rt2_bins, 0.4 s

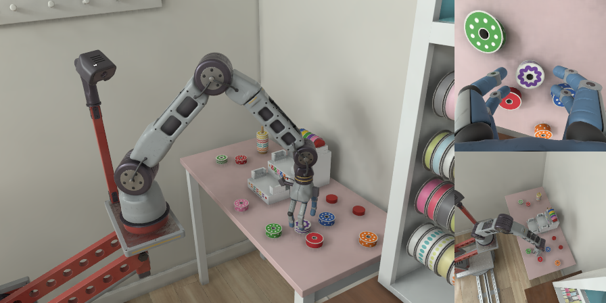R 772 -279 47, 0 1 -100, 87 50 0, 75, tips 18 -45 146, 18 46 146, -18 46 146, -18 -46 146. Base. Camera 84 -1174 856, 38 81 -44, 89 -45 -6

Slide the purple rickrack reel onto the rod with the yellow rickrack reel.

0 128 128 127 128 128 128 102 128 128 128 128 128 128 128 128 128 128 128 128 128 128 128
